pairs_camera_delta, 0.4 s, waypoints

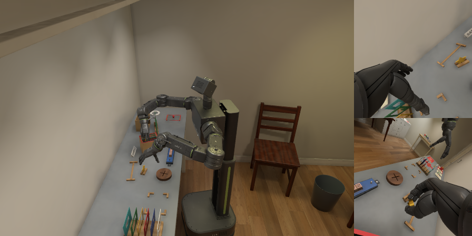R -212 152 1780, 5 86 50, 15 49 -86, 16, tips 13 25 104, 20 52 105, 5 55 105, -8 35 51, -18 34 46. L -163 258 1451, 2 86 50, 100 0 -4, 81, tips 13 10 103, 18 -89 104, 3 -90 105, -11 -90 102, -24 -88 86. Base. Camera 2079, -2 -86 -50

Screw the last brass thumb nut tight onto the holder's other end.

R: position x=-2 y=+89 z=+31 rotation rx=-0.3 ry=-1.1 rz=-0.2 grip=-15 thumb thumb_x=+0 thumb_y=+2 thumb_z=+0 index index_x=+0 index_y=-1 index_z=+0 middle middle_x=+0 middle_y=-2 middle_z=-1 ring ring_x=+0 ring_y=+0 ring_z=+1 little little_x=+0 little_y=+0 little_z=+1 | L: position x=+0 y=-1 z=+1 rotation rx=-0.1 ry=-0.3 rz=-0.2 | base forward=+0 left=+1 turn_left=+0.0
